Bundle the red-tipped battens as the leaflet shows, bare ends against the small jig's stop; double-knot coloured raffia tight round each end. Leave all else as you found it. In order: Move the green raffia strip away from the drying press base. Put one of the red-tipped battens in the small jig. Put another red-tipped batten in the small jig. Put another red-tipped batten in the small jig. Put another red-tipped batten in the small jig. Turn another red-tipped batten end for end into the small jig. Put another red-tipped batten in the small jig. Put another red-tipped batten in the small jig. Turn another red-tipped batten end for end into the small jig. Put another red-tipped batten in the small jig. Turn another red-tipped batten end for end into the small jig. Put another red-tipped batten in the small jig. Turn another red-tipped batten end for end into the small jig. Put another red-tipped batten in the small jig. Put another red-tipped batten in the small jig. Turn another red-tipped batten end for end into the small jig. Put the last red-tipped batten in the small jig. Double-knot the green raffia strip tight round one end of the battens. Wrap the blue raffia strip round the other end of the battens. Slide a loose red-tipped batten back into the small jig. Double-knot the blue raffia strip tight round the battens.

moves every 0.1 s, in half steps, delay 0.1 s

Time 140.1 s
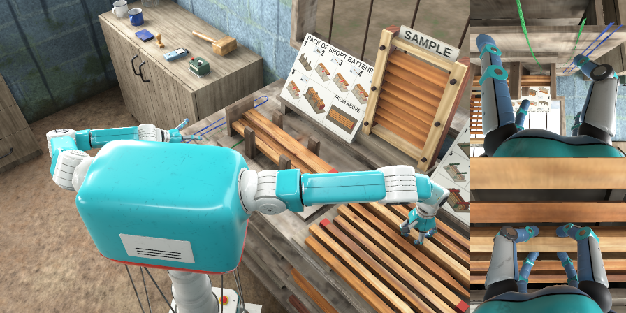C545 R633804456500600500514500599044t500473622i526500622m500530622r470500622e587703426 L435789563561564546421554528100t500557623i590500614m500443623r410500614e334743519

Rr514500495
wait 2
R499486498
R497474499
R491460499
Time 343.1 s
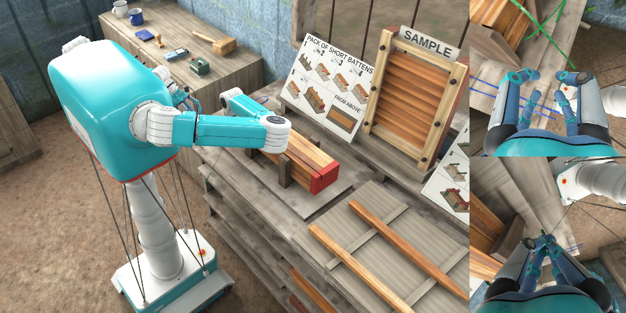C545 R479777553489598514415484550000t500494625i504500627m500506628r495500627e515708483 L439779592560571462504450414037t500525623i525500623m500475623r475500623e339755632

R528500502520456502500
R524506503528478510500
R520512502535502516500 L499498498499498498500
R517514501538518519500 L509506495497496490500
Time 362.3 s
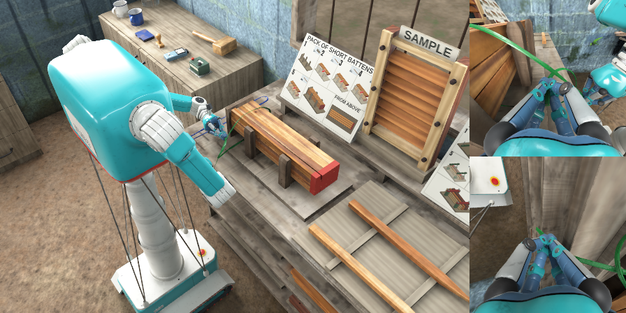C545 R456828550537591517593464489000t500494625i505500627m500506628r495500627e469764479 L469798579555511417445430455000t500505625i506500628m500494627r494500627e375760616

hold
hold
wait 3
R492492496497502509500 L485480505506492504500
R486488494494504521500 L471462507512482511500
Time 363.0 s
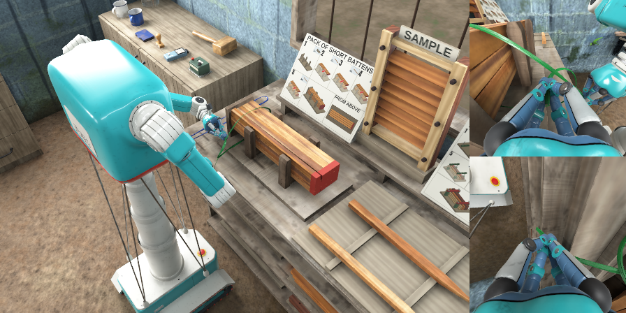C545 R456828550537591517593464489000t500494625i505500627m500506628r495500627e469764479 L469798579555511417445430455000t500505625i506500628m500494627r494500627e375760616

R479486492494504527500 L463452508517478513500e415486563
R479484492493504530500 L467444509519480515500e437464577
R479480494490502528500 L478436509520484517500e471438591
R476476497488502527500 L488430508519490519500e505412601
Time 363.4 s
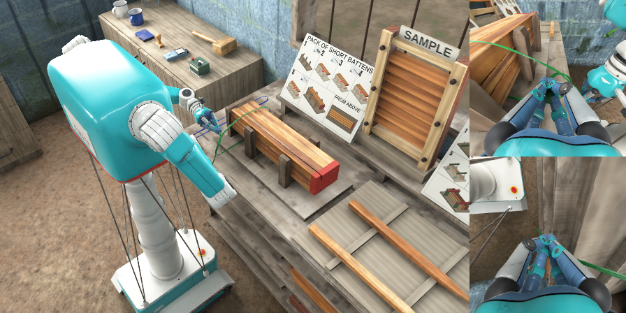C545 R451826549520597512597482487000t500494625i505500627m500506628r495500627e470764477 L462789581564526428459432439000t500505625i506500628m500494627r494500628e359757629

R473472500485500524500 L492428507519494521500e528398594
R473472502482500523500 L494430506517494522500e526420561
R478476503483500520500 L496432508517494522500e519450534
R482480502488500514500 L497432509520492523500
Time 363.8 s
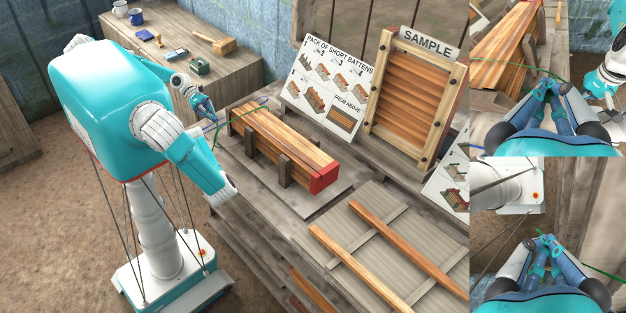C545 R446821548503600503599497488000t500494625i505500627m500506628r495500627e470764481 L460777583563544436471437428000t500505625i506500628m500494627r494500628e362738648

R490486501492500509500 L502432508520492523500
R496492501 L513432502517492522500
L522434497516492522500m500530482
L525434494515492520500
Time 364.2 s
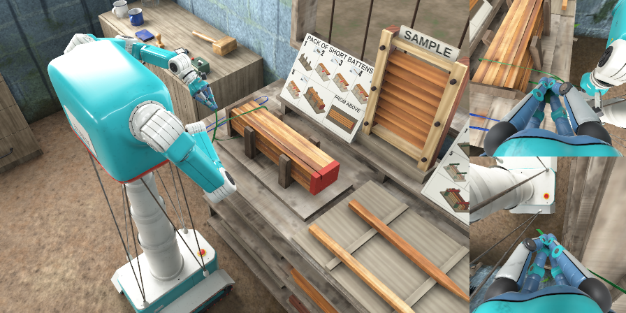C545 R443818549494600495599506487000t500494625i505500627m500506628r495500627e470764484 L460763586558563448485445418000t500505625i506500628m500494627r494500628e370729652

L527436493517492520500
L527436493517492520500
R499498498 L527436493515492520500
L527436493514492518500
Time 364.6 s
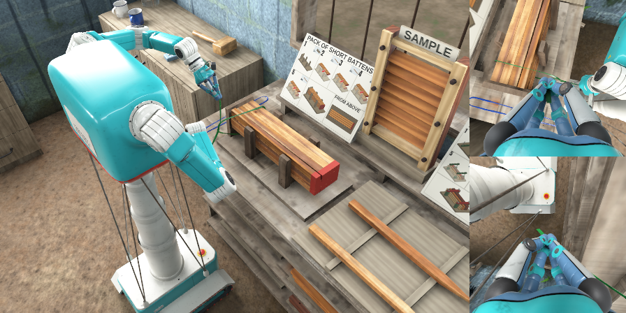C545 R443818549493600495599506487000t500494625i505500627m500506628r495500627e470764484 L467748585549578462500456410000t500505625i506500628m500494628r494500628e386717651

L525438494512492517500
L523438495512490517500e554434478
L522444495509492514500e547440476
L517452494507494510500
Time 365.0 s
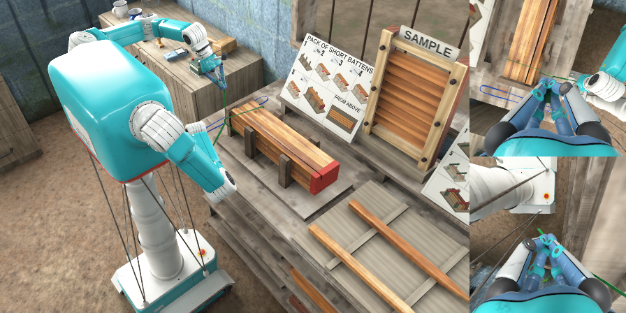C545 R443818549494600495599506487000t500494625i505500627m500506628r495500627e470764484 L473736584539588473512466407000t500505625i506500628m500494628r494500628e400703646

L509466495504496505500
L501476497
hold
hold
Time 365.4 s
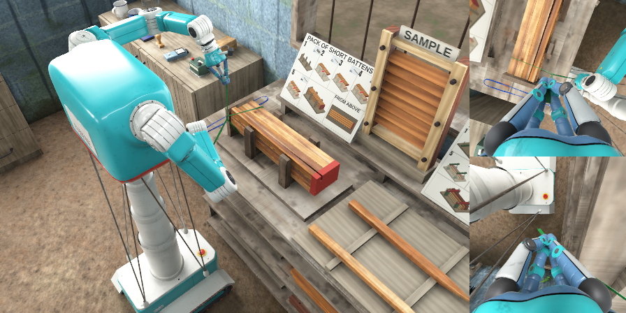C545 R444817550494600495599506487000t500494625i505500627m500506628r495500627e470763484 L475731584535591477516470406000t500505625i506500628m500494628r494500628e404697643

hold
hold
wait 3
R506518504504500494500 L518490515500506500500
R516530518509500489500 L539492529500510500500
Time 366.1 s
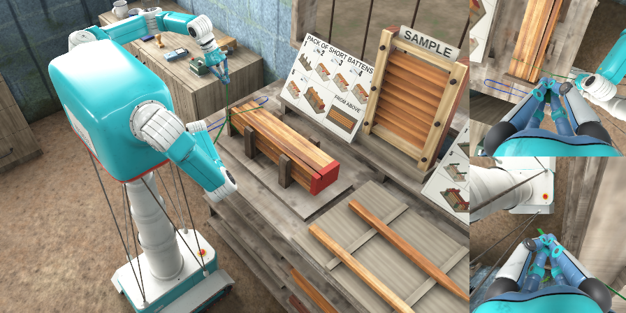C545 R444817550494600495599506487000t500494625i505500627m500506628r495500627e470763484 L476730584535591477516470406000t500505625i506500628m500494628r494500628e404697643

R516532516510500486500 L549494535501512497500
R512524511510500486500 L547506535502514499500
R506512504e504498499 L549508535501514502500
R501502502503500497500 L550504537501512502500
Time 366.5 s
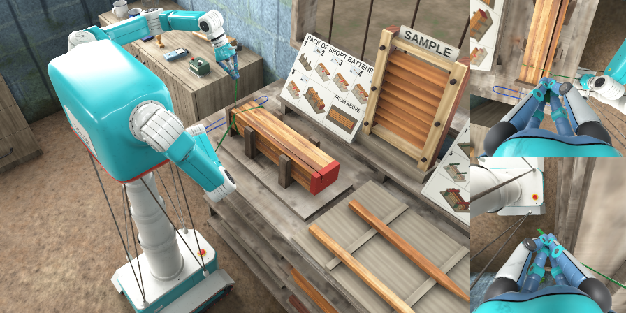C545 R448823553503600502599497487000t500494625i505500627m500506628r495500627e470764484 L486730591534591474507470405000t500505625i506500628m500494628r494500628e407697641

R500498500502500499500 L549502535503512501500
L549500535503512503500
L549498535505512503500
L548498531505510503500
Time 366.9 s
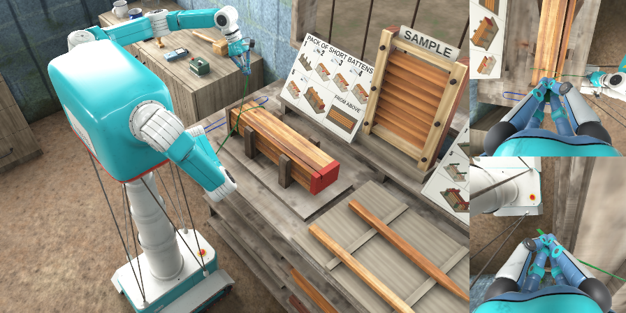C545 R448824553504600503599496487000t500494625i505500627m500506628r495500627e470763484 L496731598530591472500471404000t500505625i506500628m500494628r494500628e414695634

L538498526503508503500
L527498519503506501500
L514496510
L503496503
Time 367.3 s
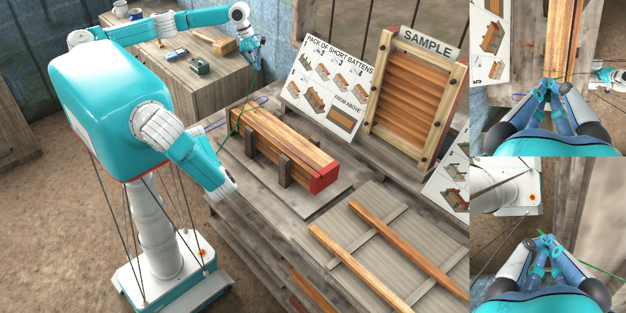C545 R448824553504600503599496487000t500494625i505500627m500506628r495500627e470763484 L506731604525593472493473404000t500505625i506500628m500494628r494500628e421691623

hold
hold
hold
hold
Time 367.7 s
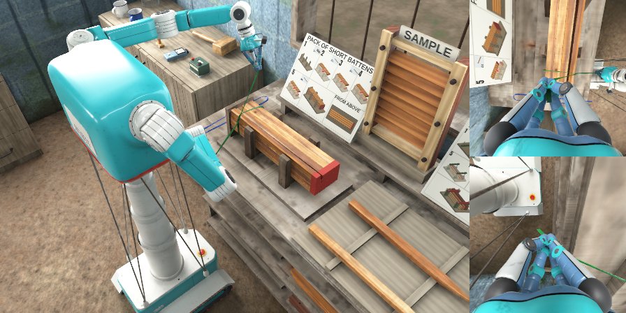C545 R448824553504600503599496487000t500494625i505500627m500506628r495500627e470763484 L506731605525593472493473404000t500505625i506500628m500494628r494500628e421690623

hold
hold
hold
hold
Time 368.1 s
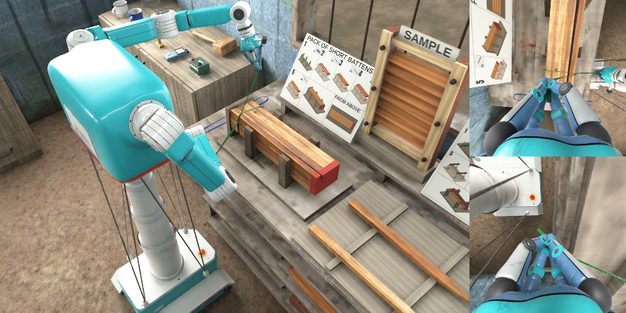C545 R448824553504600503599496487000t500494625i505500627m500506628r495500627e470763484 L506731605525593473493473404000t500505625i506500628m500494628r494500628e421690623

hold
hold
hold
hold
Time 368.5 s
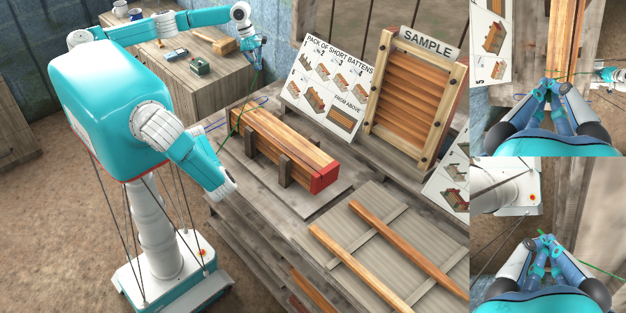C545 R448824553504600503599496487000t500494625i505500627m500506628r495500627e470763484 L506731605525593473493473404000t500505625i506500628m500494628r494500628e421690623

hold
L504484505
L509472508
L508476504
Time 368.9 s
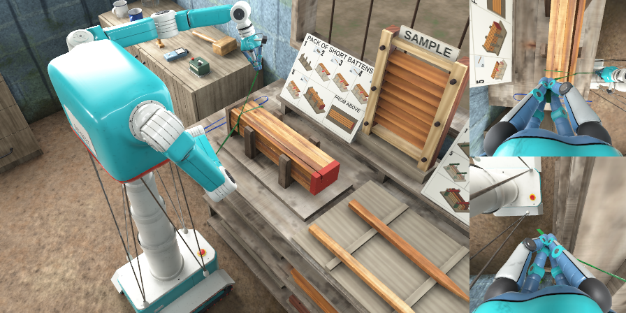C545 R448824553504600503599496487000t500494625i505500627m500506628r495500627e470763484 L507730606525593473493473404000t500505625i506500628m500494628r494500628e422690622

hold
hold
hold
hold
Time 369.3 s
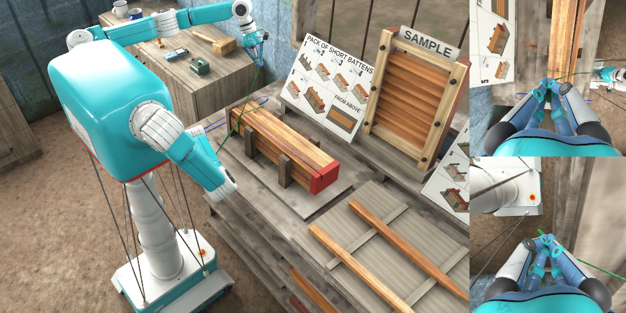C545 R448824553504600503599496487000t500494625i505500627m500506628r495500627e470763484 L508728606525593472493473404000t500505625i506500628m500494628r494500628e423688620

R497500497 L502490499
L503486503
R497500497
R497500497
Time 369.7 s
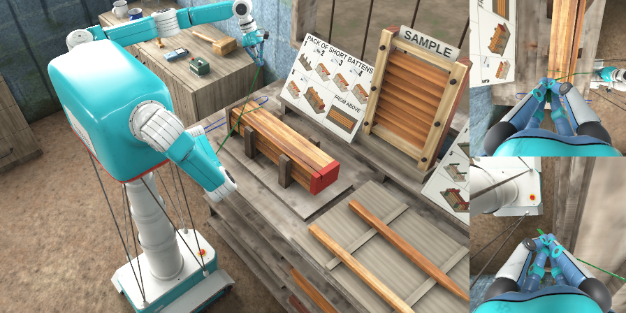C545 R448824553504600503599496487000t500494625i505500627m500506628r495500627e470763484 L508727606525593473493473404000t500505625i506500628m500494628r494500628e423687618

hold
hold
R494502496 L503486501
R494504496 L503482503
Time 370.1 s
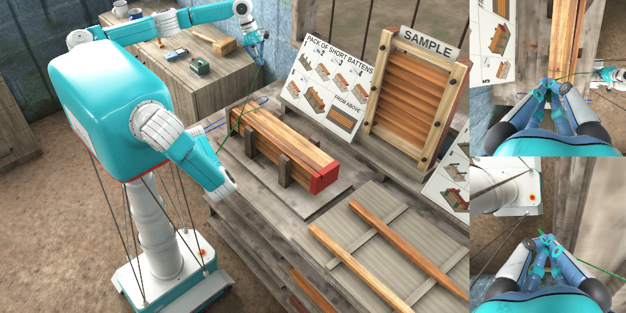C545 R448824553504600503599496487000t500494625i505500627m500506628r495500627e470763484 L508727607525593472493473404000t500505625i506500628m500494628r494500628e423687618

R494502496
R494502496 L501484502
hold
hold
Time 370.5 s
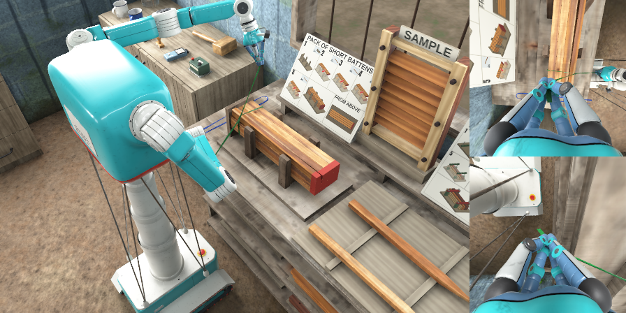C545 R447824553504600503599496487000t500494625i505500627m500506628r495500627e470763484 L509727607524593472493473404000t500505625i506500628m500494628r494500628e424686617

R489508504 L493492498499500496500
R484514509 L481500493498498494500
R487510506 L464506493496494493500
R492504501 L452512488493492492500e447534582
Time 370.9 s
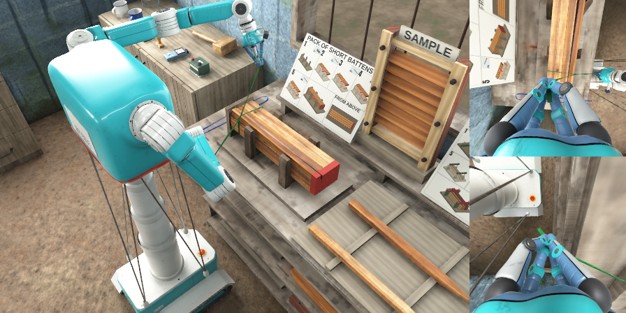C545 R446826555504600503599496487000t500494625i505500627m500506628r495500627e468764486 L507727606526592472493473404000t500505625i506500628m500494628r494500628e422688622

L443516485491492492500e443534577
L436514485492490494500e438536568
L436508485491490492500e441538557
L441508485491490492500e446532547
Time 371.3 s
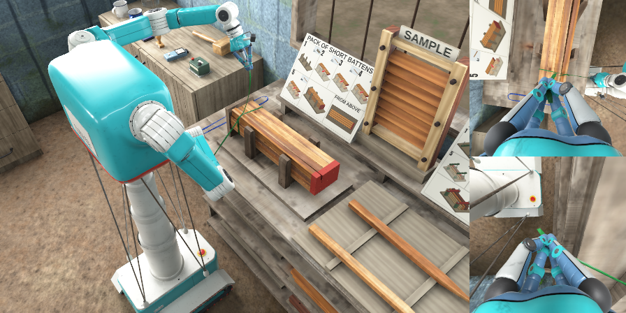C545 R446826555504600503599496487000t500494625i505500627m500506628r495500627e468764486 L496730604534589469498468405000t500505625i506500628m500494628r494500628e410695638

L463504491
hold
hold
L499496498
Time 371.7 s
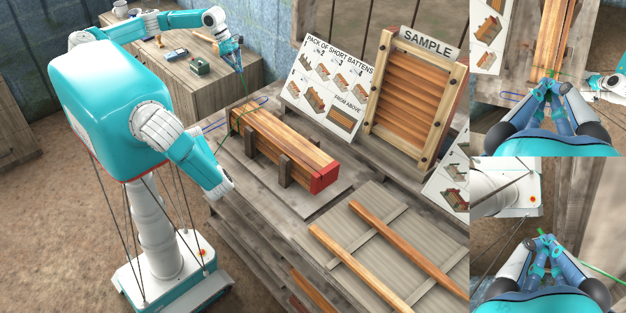C545 R446826555504600503599496487000t500494625i505500627m500506628r495500627e468764486 L488732602538587468501465406000t500505625i506500628m500494628r494500628e402700645

hold
Rt500518488i471500482m500470482r529500482
Rt500510493i480500489m500480489r520500489
Rt500495497i502500497m500501497r498500497
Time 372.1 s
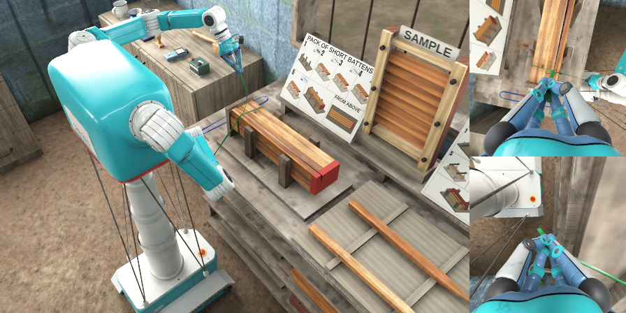C545 R446826555504600503599496487000t500494625i505500627m500506628r495500627e468764486 L488732602538587467501464407000t500505625i506500628m500494628r494500628e402700645

Rt500484500i514500496m500513496r486500496
Rt500484499i518500496m500517495r482500496
Rt500489500i517500495m500518495r482500495
Ri509500499m500509499r490500499
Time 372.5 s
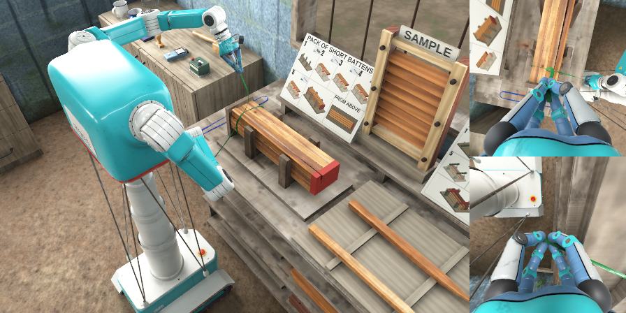C545 R445827555504600503599496487011t500486624i510500625m500510625r491500625e468764486 L488732602538587467501465407000t500505625i506500628m500494628r494500628e402700645

Ri502500500m500503500r497500500
Rm500499501
Rr502500501
hold
